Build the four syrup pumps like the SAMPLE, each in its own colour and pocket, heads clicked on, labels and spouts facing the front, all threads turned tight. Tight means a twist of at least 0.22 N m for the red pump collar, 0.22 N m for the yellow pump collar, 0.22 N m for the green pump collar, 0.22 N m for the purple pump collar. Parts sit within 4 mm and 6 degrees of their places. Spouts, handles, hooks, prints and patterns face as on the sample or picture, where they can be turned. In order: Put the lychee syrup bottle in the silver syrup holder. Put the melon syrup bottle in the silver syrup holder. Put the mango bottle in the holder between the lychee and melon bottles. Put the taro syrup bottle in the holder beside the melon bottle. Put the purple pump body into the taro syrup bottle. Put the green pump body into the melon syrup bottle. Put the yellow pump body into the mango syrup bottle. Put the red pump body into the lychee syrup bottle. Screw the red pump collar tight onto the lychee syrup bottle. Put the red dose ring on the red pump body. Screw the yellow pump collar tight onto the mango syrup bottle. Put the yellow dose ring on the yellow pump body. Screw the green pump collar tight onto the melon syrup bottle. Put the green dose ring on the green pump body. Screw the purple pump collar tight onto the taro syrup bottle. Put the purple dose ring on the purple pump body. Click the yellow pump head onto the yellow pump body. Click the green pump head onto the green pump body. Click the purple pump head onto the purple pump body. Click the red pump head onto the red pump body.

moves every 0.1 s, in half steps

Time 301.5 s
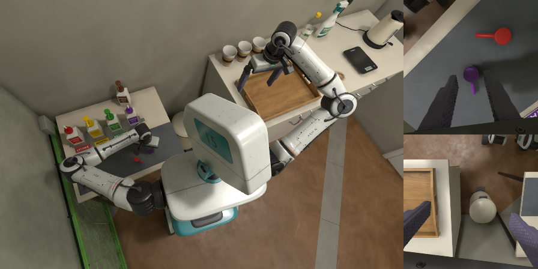C567 R576684381500600500404500471128e633646343 L459799345500600500401500515042e403717296

L500520500
L499542502
L499544502
L502532501500500500472
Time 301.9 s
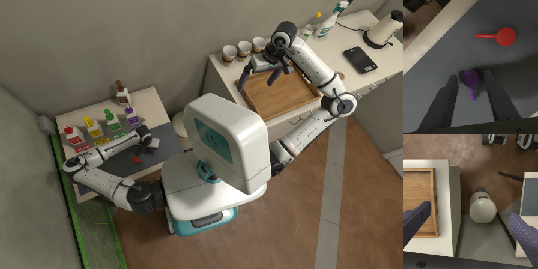C567 R576684381500600500404500471128e633646343 L459805345500600500401500515042e404720297

L500516500
hold
L500500500
hold
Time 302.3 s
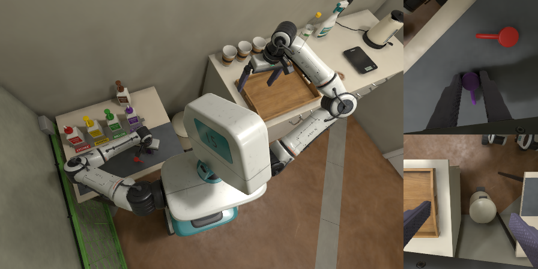C567 R576684381500600500404500471128e633646343 L459807345500600500401500515026e405721297

hold
L500496500
L500476500500504500500
L498454503500512500500
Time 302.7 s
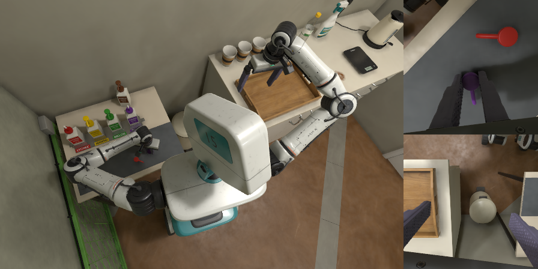C567 R576684381500600500404500471128e633646343 L459805345500600500401500517025e404720297

L493442512500536500500
L486436522500560500500e493458512
L480434532499570502500
L476438539499572502500
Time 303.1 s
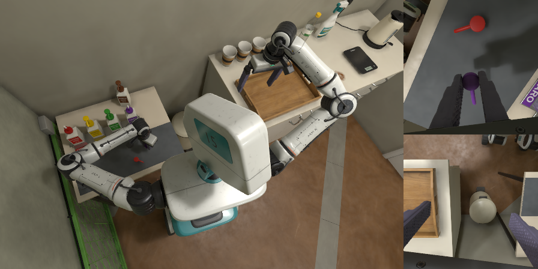C567 R576684381500600500404500471128e633646343 L456791350500600500415500553025e403712298

L475440544500574500500
L474442545500574500500
L470444548500572500500
L470448548500574500500
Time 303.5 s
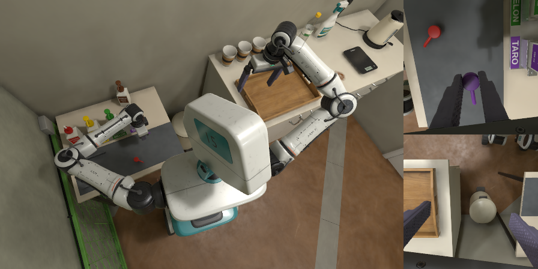C567 R576684381500600500404500471128e633646343 L450778360500600500456500590025e403706302

L471448550500574500500
L471448550502574501500e508470521
L470448552502574501500
L468450551502574501500
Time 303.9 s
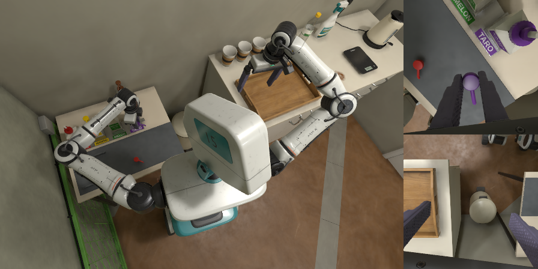C567 R576684381500600500404500471128e633646343 L444767371500600500512500599025e405700307

L470452552500574500500
L469452554500574500500
L469454554502574501500
L467454553502572501500
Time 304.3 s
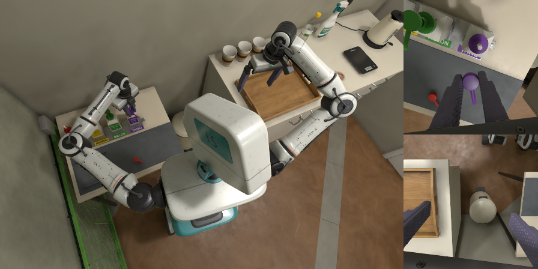C567 R576684381500600500404500471128e633646343 L437756383501600499563500578025e409696313

L470460548502564501500e523472528
L477470540502554501500
L484482530502540501500
L489492517502524501500
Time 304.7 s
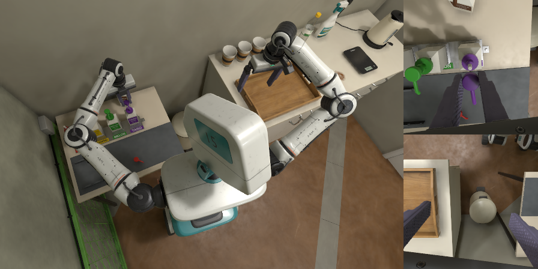C567 R576684381500600500404500471128e633647343 L432749391500600499589500546025e414691319

L495498508500512500500
hold
L500500500
hold
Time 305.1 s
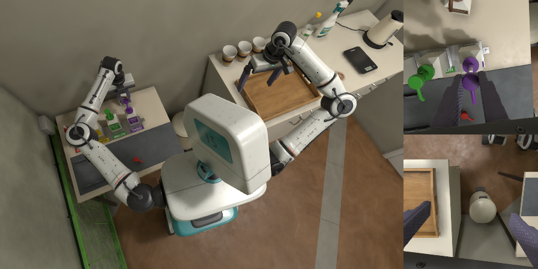C567 R576684381500600500404500471128e633646343 L431749392500600499591500541025e415691320

L498504499
L500518500
L500532500
L500530500502502501500
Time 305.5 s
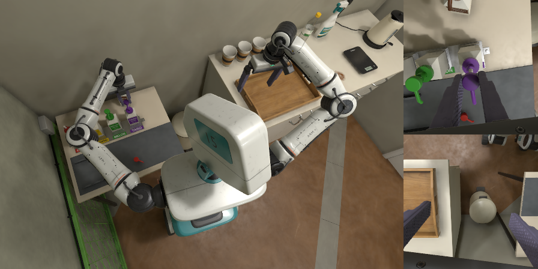C567 R576684381500600500404500471128e633646343 L431752392500600499591500541025e414693320

L500522500
L500518500
L500518500
L500518500
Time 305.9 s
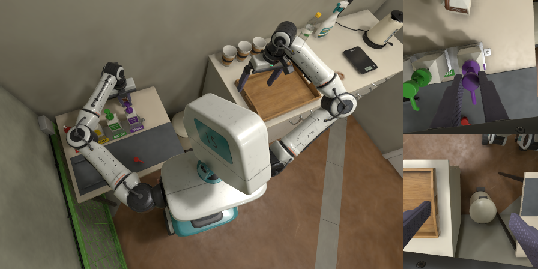C567 R576684381500600500404500471128e633646343 L431757392500600500591500541025e414695319

L500518500
hold
L500514500
hold
hold
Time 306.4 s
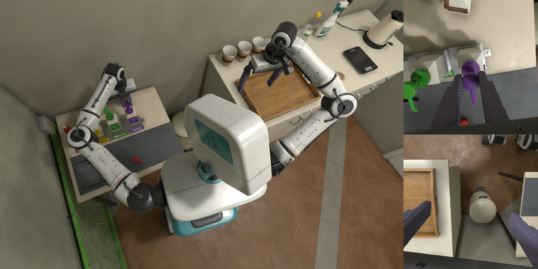C567 R576684381500600500404500471128e633647343 L431757392500600501591500541025e414695319

L500522500
L500532500
L500538500
L500544500
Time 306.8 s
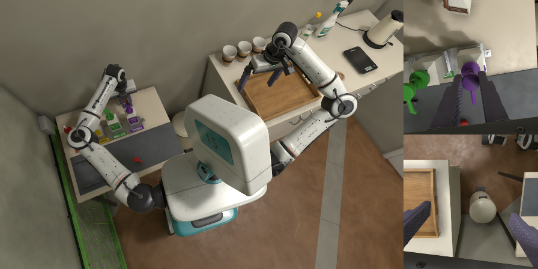C567 R576684381500600500404500471128e633646343 L431759392499600501591500541025e414696319

L500538500
hold
hold
L500520500
L500504500497500498517
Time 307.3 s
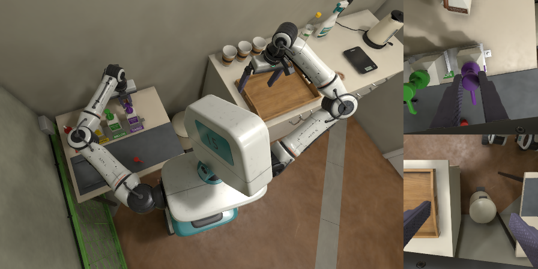C567 R576684381500600500404500471128e633647343 L431759392499600501591500541025e414696319

L500500500
hold
hold
hold
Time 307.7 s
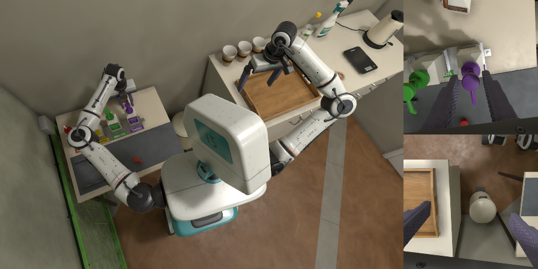C567 R576684381500600500404500471128e633647343 L431759392500600500591500541042e414696320

hold
L500494500
L500474500500496500500
L500452496500490500500
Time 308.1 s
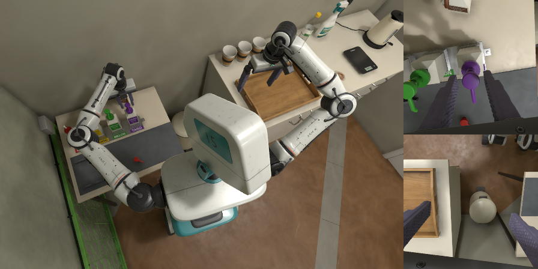C567 R576684381500600500404500471128e633646343 L431756392500600500591500542042e414695320

L503442483500484500500e489470484
L506448464500476500500
L511476441500470500500
L513508423500466500500
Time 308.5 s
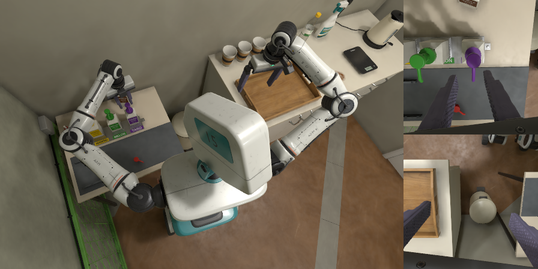C567 R576684381500600500404500471128e634646343 L432747385500600501582500557042e409691314

L514532417498462499500
L514546417498462499500
L515556420498462499500e468518438
L515560422498462499500
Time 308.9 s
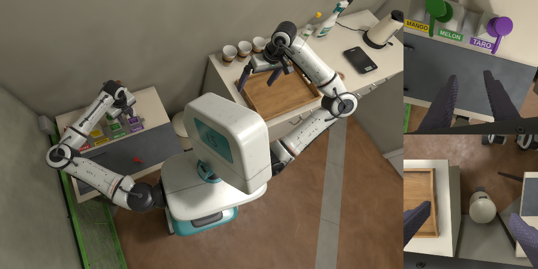C567 R576684381500600500404500471128e634646343 L435756366500600501562500578042e401695300

L513564426498462499500
L513566430498462499500
L512568432498462499500
L512570435498462499500
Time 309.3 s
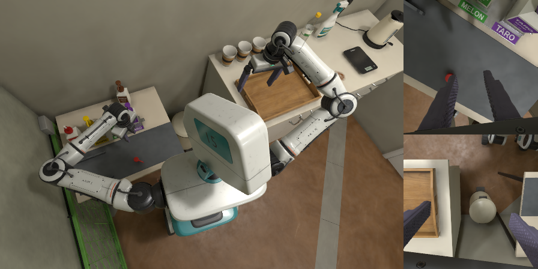C567 R576684381500600500404500471128e634646343 L438770351500600500537500593042e397700288

L511574436498460499500
L511576441500460500500
L509580447500462500500
L510580454500464500500
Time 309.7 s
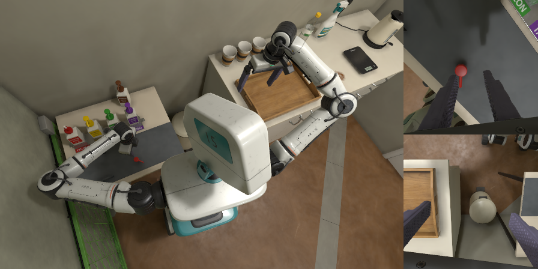C567 R576684381500600500404500471128e634646343 L441787337500600500508500600042e396705279

L506566468500472500500
L502548485500480500500e501510498
L499526494e501502503
L501508498500498500500
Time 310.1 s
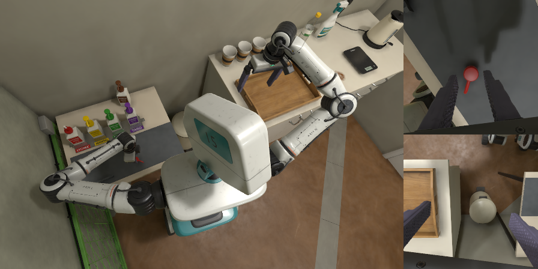C567 R576684381500600500404500471128e634646343 L442799333500600500492500600042e396708278

L500500500
hold
L500502500
L500520500
L500540500
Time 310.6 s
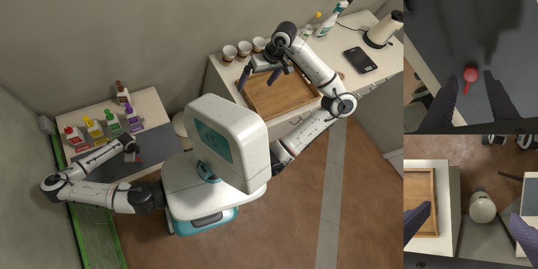C567 R576684381500600500404500471128e634646343 L442800333500600500492500600042e396709278

L500542500
L499532502
L500518500
hold
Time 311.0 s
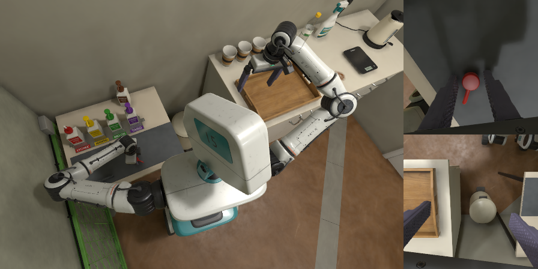C567 R576684381500600500404500471128e634646343 L442807333500600500492500600042e397712279

hold
L500498500500500500472
hold
hold
hold
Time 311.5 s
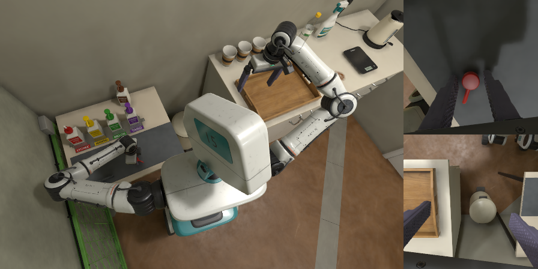C567 R576684381500600500404500471128e634646343 L442807333500600500492500600032e397712279

hold
hold
L498496499
L498476499
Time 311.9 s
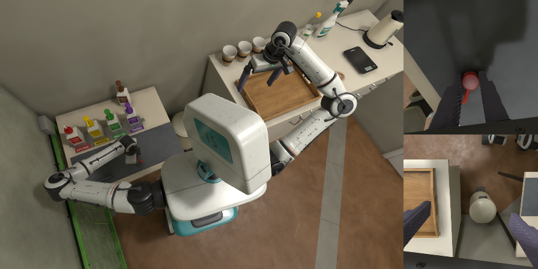C567 R576684381500600500404500471128e634646343 L442806333500600500492500600026e397711279

L499448502500504500500
L492422505500516500500
L482406506498526499500
L469402509498528499500
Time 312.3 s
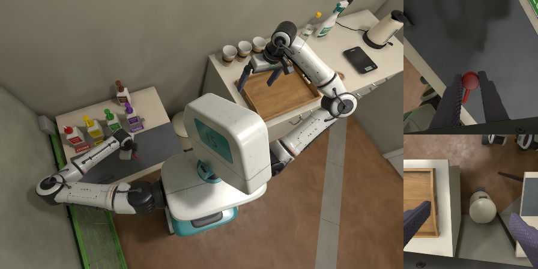C567 R576684381500600500404500471128e634646343 L439788334500600500505500600026e396705275

L454406514500530500500
L442414518500530500500
L430424522498530499500
L421432524499530502500
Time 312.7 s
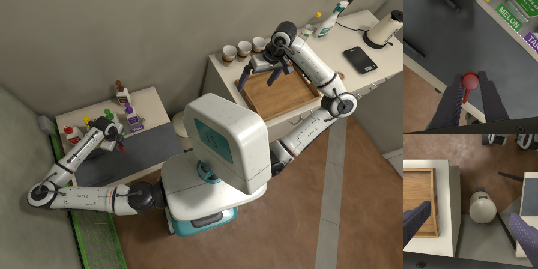C567 R576684381500600500404500471128e634646343 L425770338501600500528500596026e395699270

L415440527499530502500
L412448528500530500500
L408456530500530500500e497486508
L406462531501530503500e500486514
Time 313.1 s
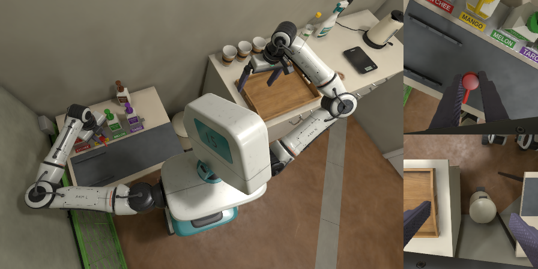C567 R576684381500600500404500471128e634646343 L405758344501600500549500587026e395696270

L404466530501530503500
L401470530501528503500
L400474532502526501500
L399478534501516503500
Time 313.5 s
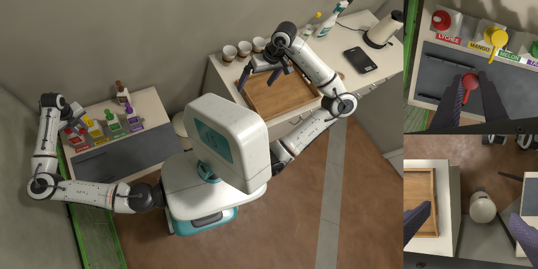C567 R576684381500600500404500471128e634646343 L383752351502600500565499576026e395695276

L399482534
L404486530
L412490528
L435494521
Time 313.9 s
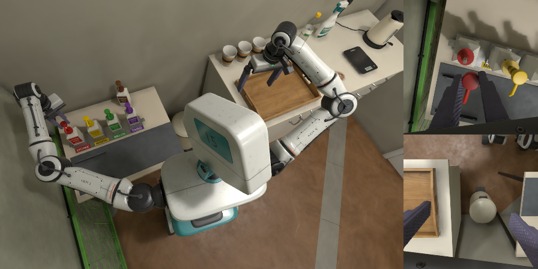C567 R576684381500600500404500471128e634646343 L363749357501600500566499575026e398693290

L461498513
L481500507
hold
hold
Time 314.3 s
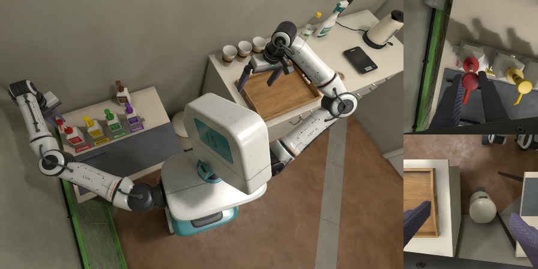C567 R576684381500600500404500471128e634646343 L360749358500600500566500575026e399692295

hold
L500518500
L500534500500502500500
Re500502500 L500532500e498506496
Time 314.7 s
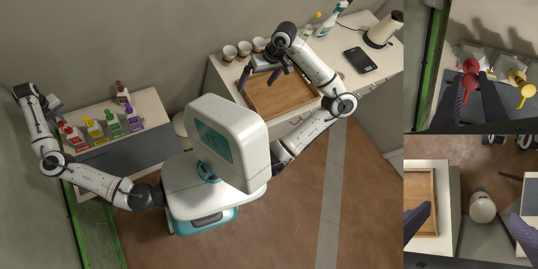C567 R576684381500600500404500471128e634646343 L360754358500600500567500575026e399694295

L500522500
L500516500
L500516500
L500516500
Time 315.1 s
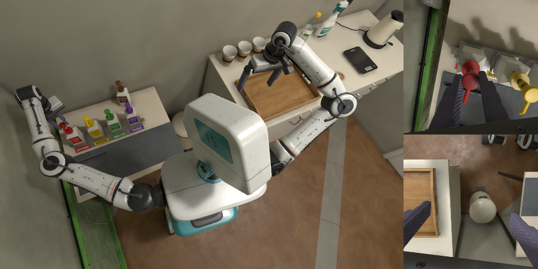C567 R576684381500600500404500471128e634646343 L360757358500600500567500575026e399695294

L500518500
L500516500
L500514500
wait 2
L500524500
